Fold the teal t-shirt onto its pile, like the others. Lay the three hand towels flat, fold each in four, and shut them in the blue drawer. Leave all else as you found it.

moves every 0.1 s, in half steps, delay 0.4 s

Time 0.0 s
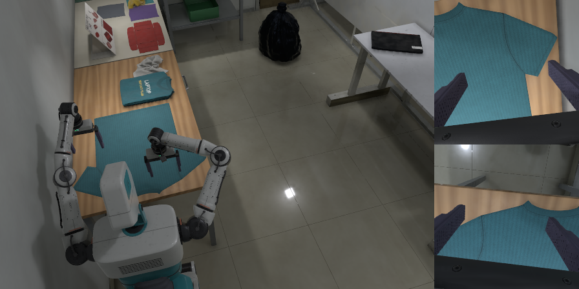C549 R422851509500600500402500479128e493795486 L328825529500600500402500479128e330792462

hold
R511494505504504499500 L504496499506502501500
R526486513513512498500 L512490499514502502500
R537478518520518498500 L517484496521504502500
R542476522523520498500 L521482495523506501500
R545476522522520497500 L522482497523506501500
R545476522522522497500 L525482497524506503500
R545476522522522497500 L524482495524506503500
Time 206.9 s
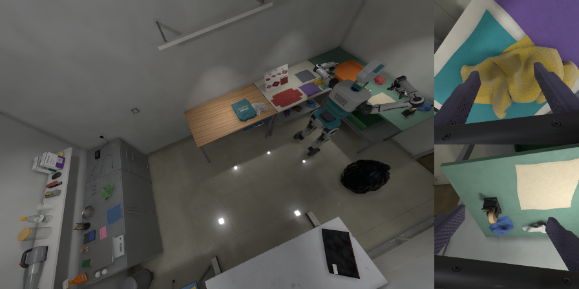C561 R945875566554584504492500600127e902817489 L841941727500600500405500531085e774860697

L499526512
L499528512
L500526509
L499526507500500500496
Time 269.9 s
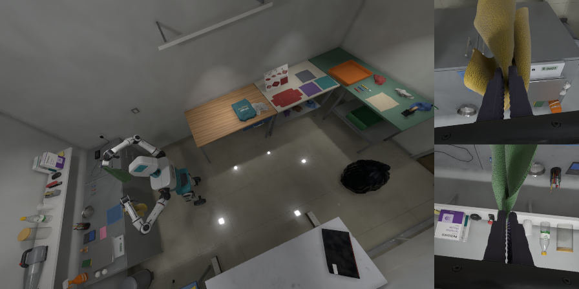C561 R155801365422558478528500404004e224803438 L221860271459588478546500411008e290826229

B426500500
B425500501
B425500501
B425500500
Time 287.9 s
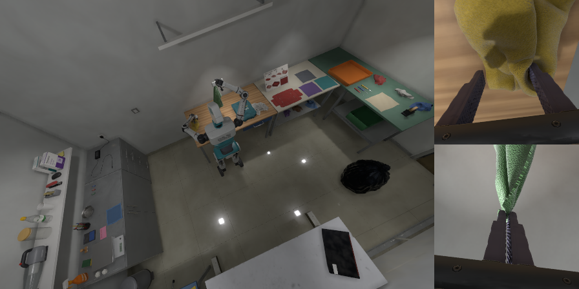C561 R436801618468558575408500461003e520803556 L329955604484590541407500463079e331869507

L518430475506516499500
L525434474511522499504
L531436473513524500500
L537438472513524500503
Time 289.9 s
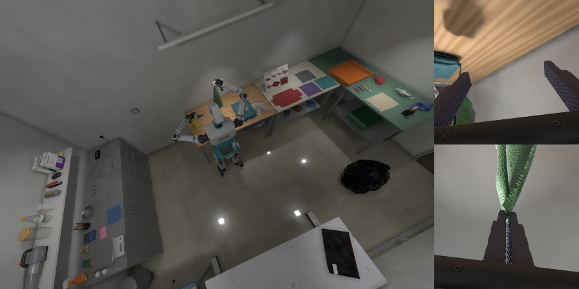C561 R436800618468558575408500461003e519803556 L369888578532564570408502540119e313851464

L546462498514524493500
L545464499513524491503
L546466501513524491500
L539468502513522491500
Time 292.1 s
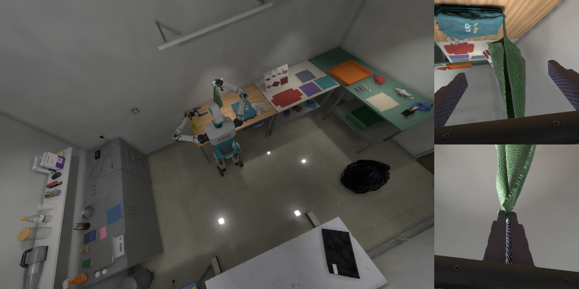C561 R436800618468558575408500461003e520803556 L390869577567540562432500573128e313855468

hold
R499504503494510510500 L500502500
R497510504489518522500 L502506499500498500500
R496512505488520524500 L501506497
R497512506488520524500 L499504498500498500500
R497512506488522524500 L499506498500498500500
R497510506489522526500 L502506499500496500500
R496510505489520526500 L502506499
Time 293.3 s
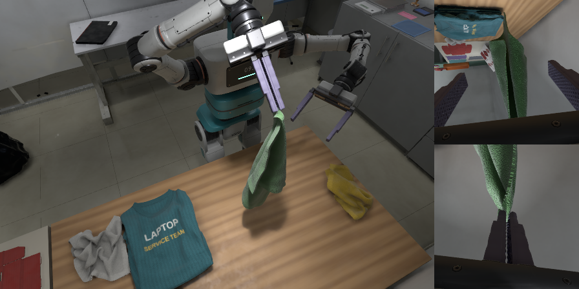C552 R537600348533559427594471519003e452600408 L581667393436540434572500431128e655651505

R504510494513522476500 L498504501500498500500
R505510496513522476500 L498506501500496500500
R505510496513520476500 L499506503
R505510496513520476500e498500501 L501504502502498499500
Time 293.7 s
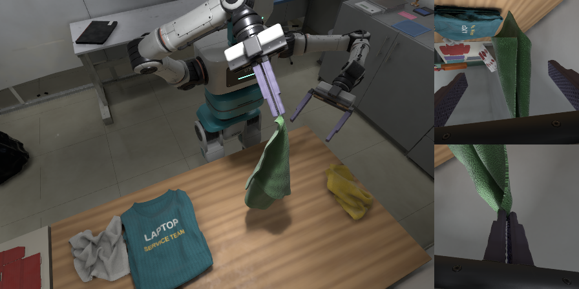C552 R538603347533561428588453501003e453601407 L581668393437540433573500432128e655652506

R504510494512520474500 L500506500
R504510494512520474500 L498506501500498500500
R504510494515522475500 L499506503
R505510496515522475500 L501506502500496500500
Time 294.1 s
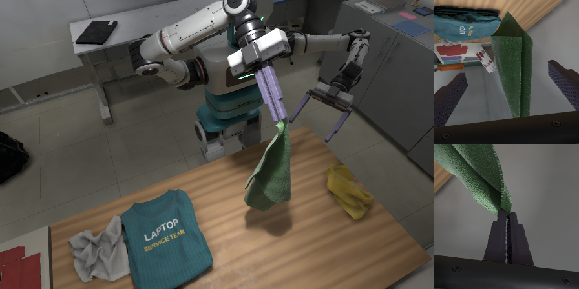C552 R539605346533562429577439482003e454602406 L581669394439540432574500433128e655651506

R505510496513520476500 L501506502
R503510496513520476500 L498506501500498500500
R503508496513520476500 L498506501500498500500
R505508496513520476500 L501506502
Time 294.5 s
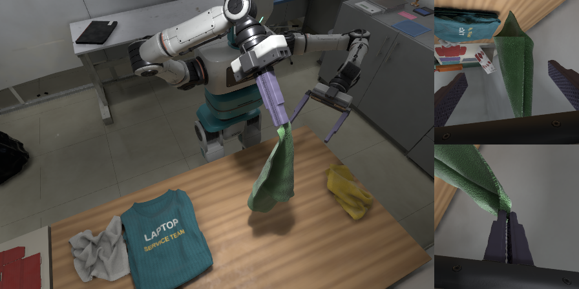C552 R540608345533563430557428462003e454602405 L581671394440541431576500434128e655651507

R504508494513522476500 L501506502500498500500
R504510494513522476500 L499508503500498500500
R504510494513522476500 L498506501500498500496
R504508494511522477500 L498506501500496500500
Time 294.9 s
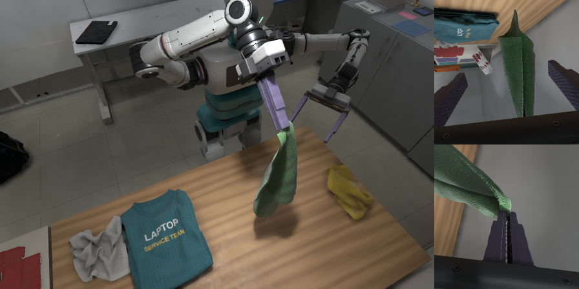C552 R541610344534564431539424449003e454603405 L580672394441541430577500436128e655651507

R504508494511522477500 L498506501500498500493
R505508496511522477500e501498502 L499508503500498500500
R504508494511524477500 L500508500
R503508496513522476500 L498506501500498500500
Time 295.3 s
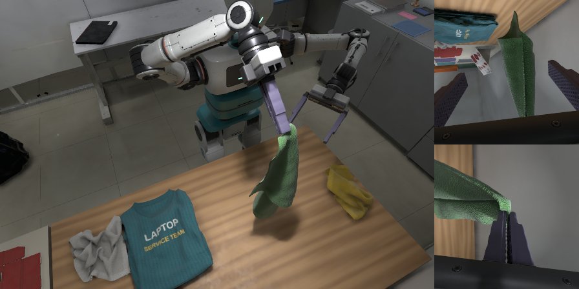C552 R542612343534565432516425436003e454604404 L580673395442541429578500437128e655651508

R505510496513522476500 L498508501500498500496e499490503
R504508494511522477500 L498508501500498500500e499490503
R504508494511522477500 L498506501500498500497e500498500
R503508496511522477500 L498506501500498500500
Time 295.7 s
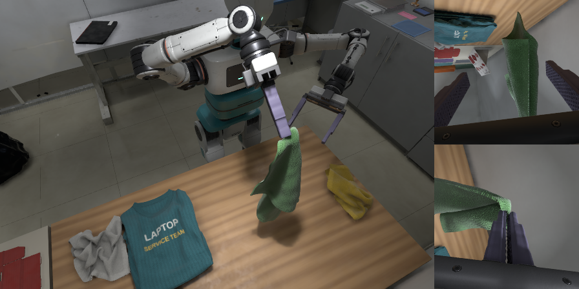C552 R543614341533565431491430429003e455604404 L580675395444541428579500438121e655651509

R502510495512522479500 L498508501500498500500
R504510494514522478500 L498508501500496500500
R504508494513524476500 L498508501500496500496
R504506494511524477500 L496506502
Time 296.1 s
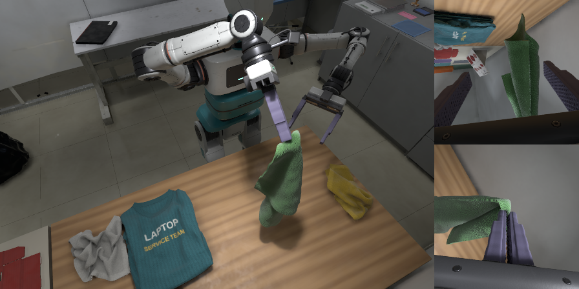C552 R543616340534565432468440427003e455604403 L580676395445541427580500440114e655650509

R505508496511522477500 L496508502500498500497
R505508496511522477500 L497510499
R504508494511522477500 L497508499500498500500
R504508494513522476500 L498508501
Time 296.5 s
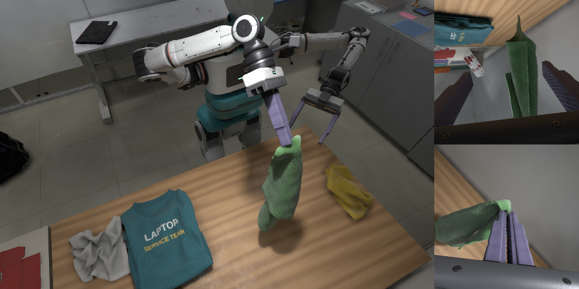C552 R544618339533566432443457430003e456605402 L579678395447541426581500442110e655650509

R504508494513522476500 L496508502500498500496
R503508496511522477500 L498508501
R503506496512522479500e502496504 L497508499500498500497
R504506494512522479500 L497508499500496500500
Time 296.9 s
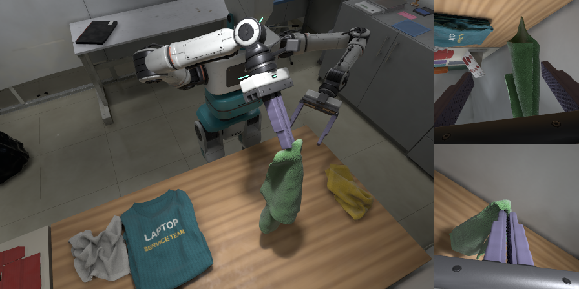C552 R545620337533566433426474438003e457606401 L579680395448541425582500443107e655650509

R504504494512522479500 L496508502
R503506496506514486500
R500502500
hold
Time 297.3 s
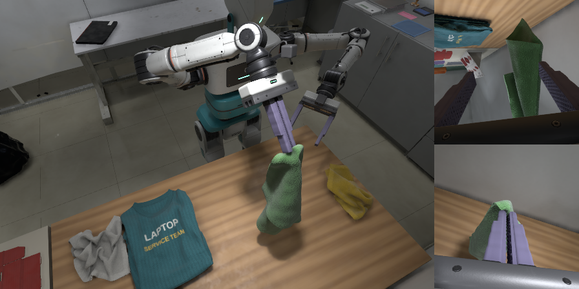C552 R546621336533567433415491449003e457606401 L578682395449541424583500444100e655651508

hold
hold
hold
hold
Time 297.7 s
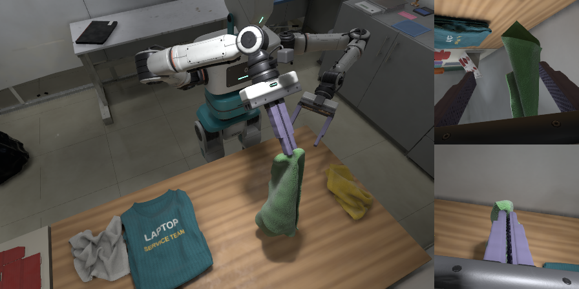C552 R546622336533567433410502457003e458606401 L578683395450541424584500445100e655651508

hold
hold
hold
hold
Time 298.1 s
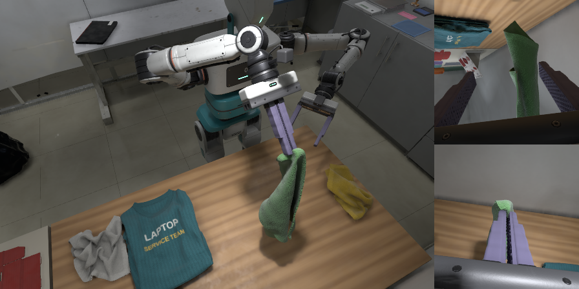C552 R546622336533567433410502457003e457606401 L578683395450541424584500445100e655651508

hold
hold
hold
hold
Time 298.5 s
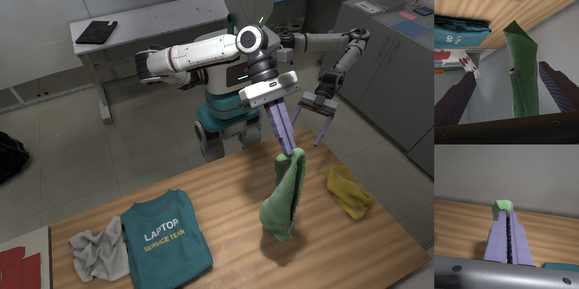C552 R546622336533567433410502457003e457606401 L578683395450541424584500445100e655651508

hold
hold
hold
hold
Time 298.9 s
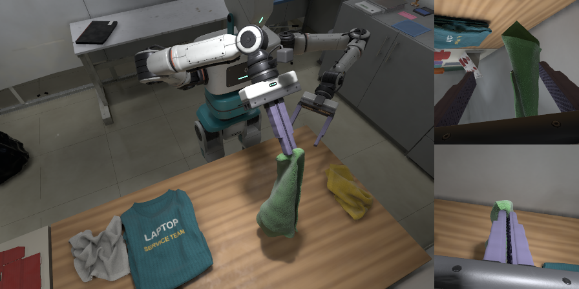C552 R546622336533567433410502457003e457606401 L578683395450541424584500445100e655651508

hold
hold
hold
hold
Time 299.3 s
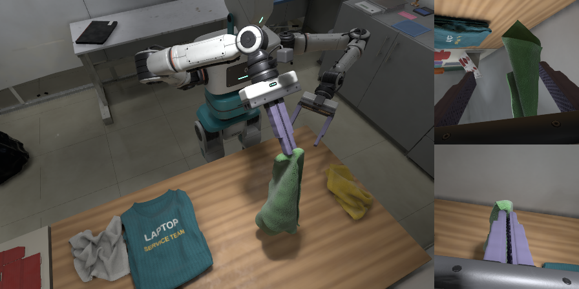C552 R546622336533567433410502457003e457606401 L578683395450541424584500445100e655651508

hold
hold
hold
hold
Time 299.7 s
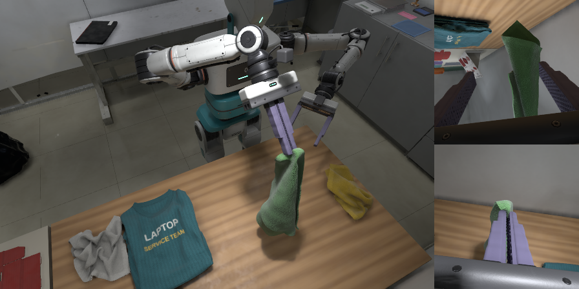C552 R546622336533567433410502457003e457606401 L578683395450541424584500445100e655651508

hold
hold
hold
hold
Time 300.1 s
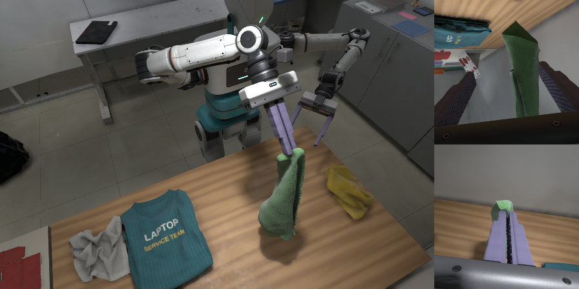C552 R546622336533567433410502457003e457606401 L578683395450541424584500445100e655651508

hold
hold
hold
hold
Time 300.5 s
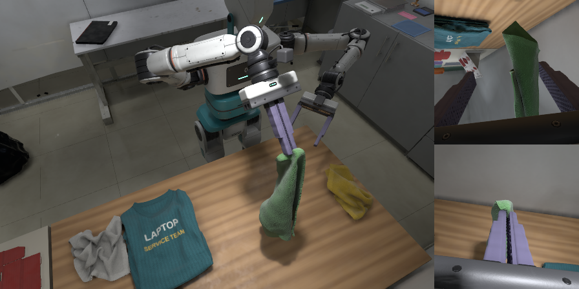C552 R546622336533567433410502457003e457606401 L578683395450541424584500445100e655651508

hold
hold
hold
hold
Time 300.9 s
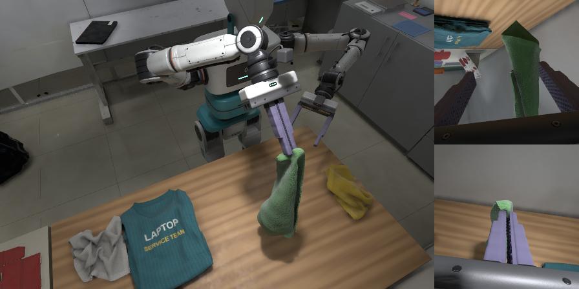C552 R546622336533567433410502457003e457606401 L578683395450541424584500445100e655651508

hold
hold
hold
L495494480500506500495
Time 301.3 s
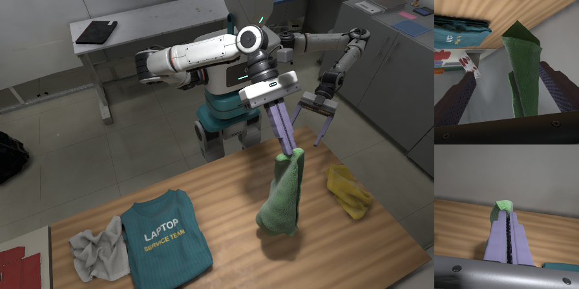C552 R546622336533567433410502457003e457606401 L578683395450541424584500445100e655651508

L492488460500512500490
L490484452502514499500
L491484453500512500485
L490484456500512500500
L490484456499514498495
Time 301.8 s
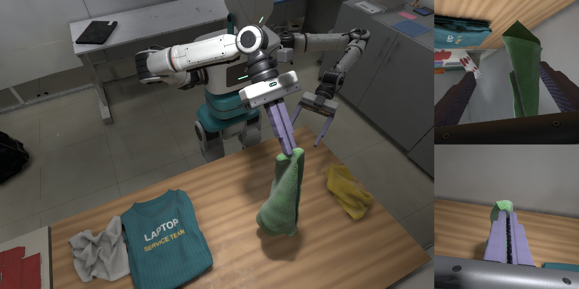C552 R546622336533567433410502457003e457606401 L577682394448540425583500444100e655651506

L491482453499514498500
L491484453500514500495
L490484456498512501500e482512449
L490484456498512501495e479508448
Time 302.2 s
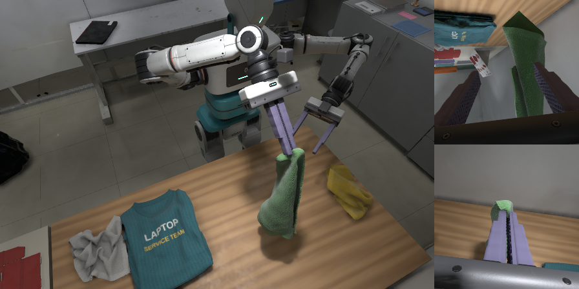C552 R546622336533567433410502457003e457606401 L575679383441541431576501436085e653651495

L492482455500512500500e476508445
L491484458500512500500e476506450
L494492474
L498498492500502500500
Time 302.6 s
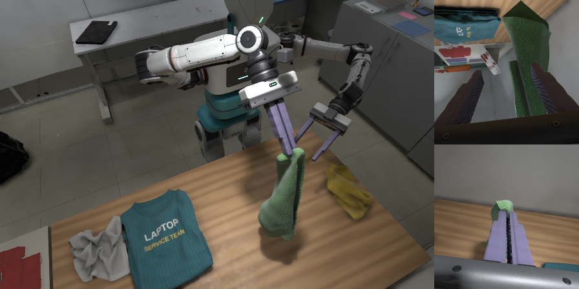C552 R546622336533567433410502457003e457606401 L573675373434541437569500428075e650654483

hold
hold
hold
hold
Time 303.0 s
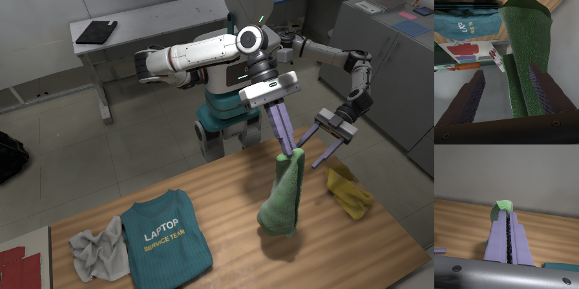C552 R546622336533567433410502457003e457605401 L571672365429541443563500422070e645656473

hold
hold
hold
hold
hold
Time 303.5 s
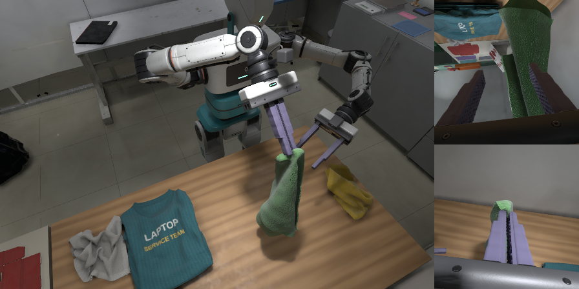C552 R546622336533567433410502457003e457605401 L571672365429541443562501422070e645656473

hold
hold
hold
hold
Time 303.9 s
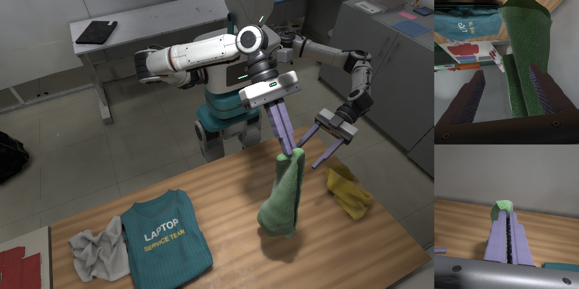C552 R546622336533567433410502457003e457605401 L571672365429541443562500422070e645656473

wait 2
L488506493495494504496
L473512486488490508492
L466514485487488511500
L468512484487488511495
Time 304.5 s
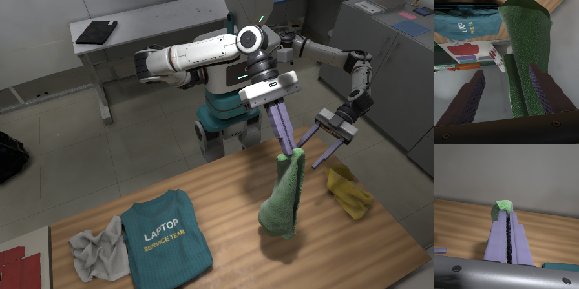C552 R546622336533567433410502457003e457605401 L571672365429541443562500422070e645656473

L469512486489488510500
L469514486490488512496e497494493
L469512486488488512500e494480487
L469512486487486511496e491462482
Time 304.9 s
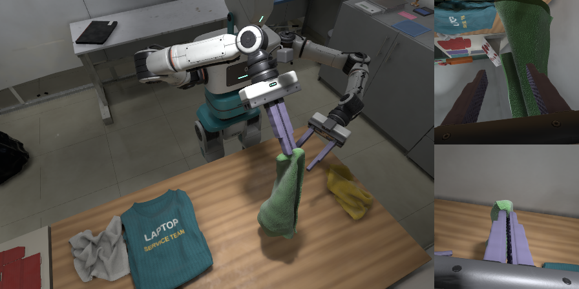C552 R546622336533567433410502457003e457605401 L566674363431534436567499426062e645659473

L466510485489488510500e480434472
L465510488488490512496e465424459
L474512484487486511500e463446460
L478512486491486509500e467478465
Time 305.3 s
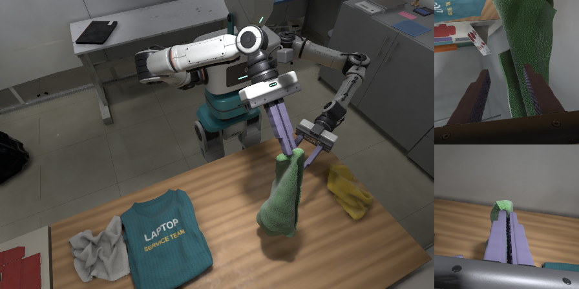C552 R546622336533567434410502457003e457606401 L559677360434522428574499433053e644658471

L487508491494492505500e481494478
hold
hold
hold
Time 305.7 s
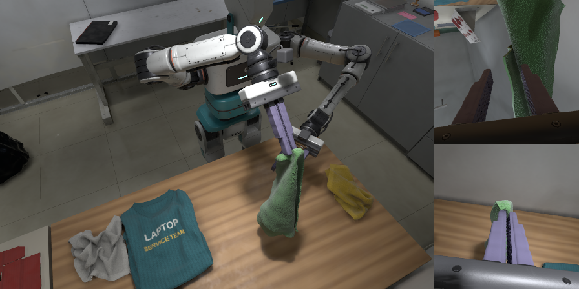C552 R546622336533567433410502457003e457606401 L552680356441509420581499441045e636645462

hold
hold
hold
hold
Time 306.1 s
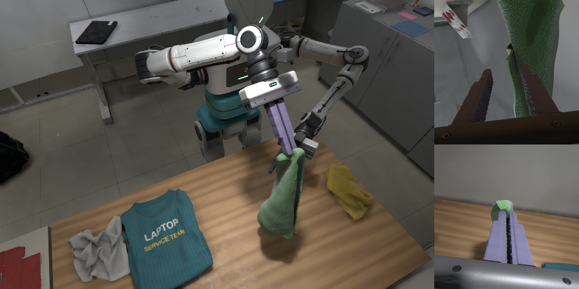C552 R546622336533567433410502457003e457606401 L551681356443506418582499443045e635644461

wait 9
L489502483500498500500
L479504466500498500497
R499500498 L476506460502498499500
L481504465
L484502472500498500500
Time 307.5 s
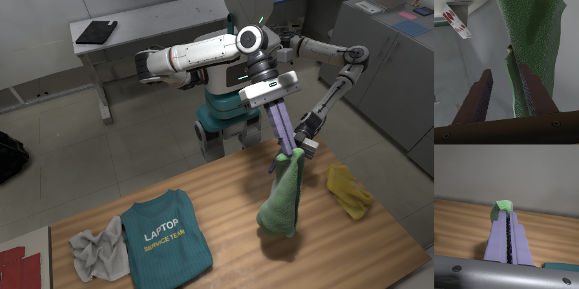C552 R546622336533567433410502457003e457606401 L550681354443507418582499443045e634644460

L488502479
L493502486501498502500
L497502490501496502500
L497500495
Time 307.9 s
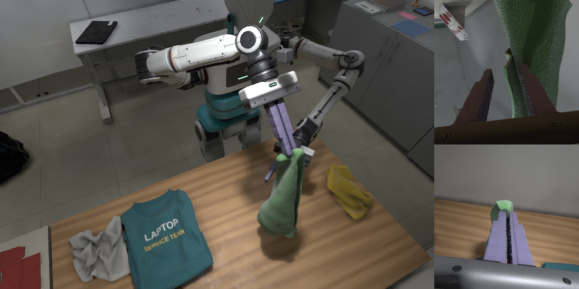C552 R546622336533567433410502457003e457606401 L546682347444507418583500444042e629645455

L499498498499500498497
hold
L503500501500500500478
L500500500
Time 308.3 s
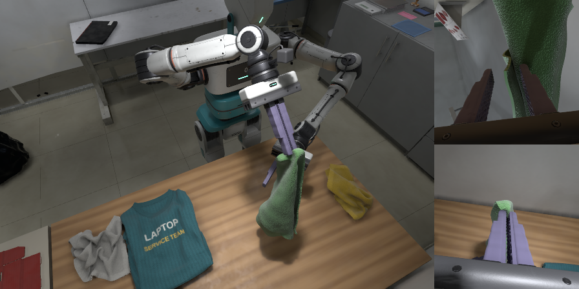C552 R546622336533567433410502457003e457606401 L544682344445507417584500445042e626646452

hold
hold
L500500500500500500490
hold
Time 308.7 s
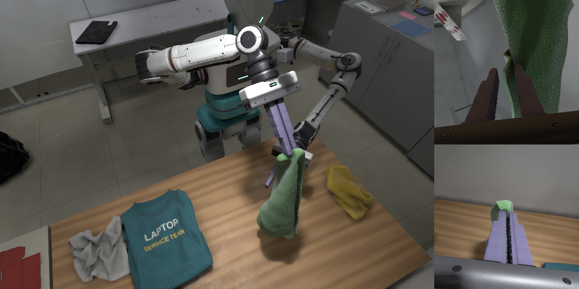C552 R546622336533567433410502457003e457606401 L544682344445507417584500445020e626646452

L500500500500500500495
L500500500500500500495
hold
hold
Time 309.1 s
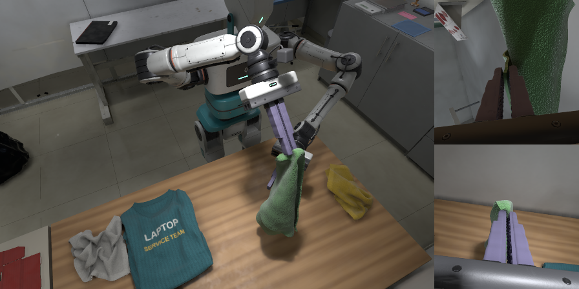C552 R546622336533567433410502457003e457606401 L544682344445507417584500445010e626646452

hold
hold
hold
hold
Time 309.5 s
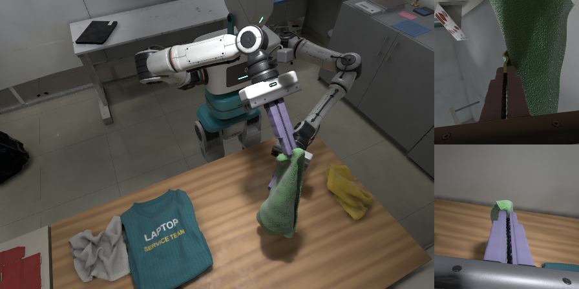C552 R546622336533567433410502457003e457606401 L544682344445507417584500445004e626646452

hold
hold
hold
hold
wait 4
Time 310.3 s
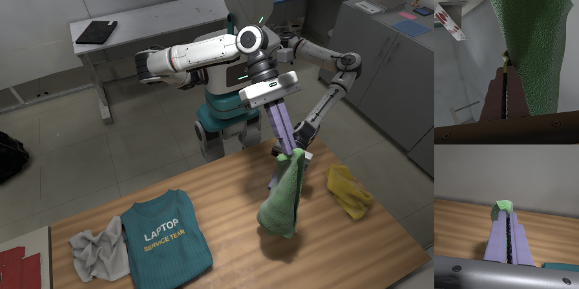C552 R546622336533567433410502457003e457606401 L544682344445507417584500445004e626646452

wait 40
R494500496505508491500 L520494508505500493500
R487500491511514481500 L538488515508500485500
R484500490512516479500 L545482514508500480500
R487500491510518480500 L544484512510500480500
R488502490510518480500 L544484512510500480500
R491502491512518479500 L544482512510500480500
R491502491512518479500 L541482511510500480500
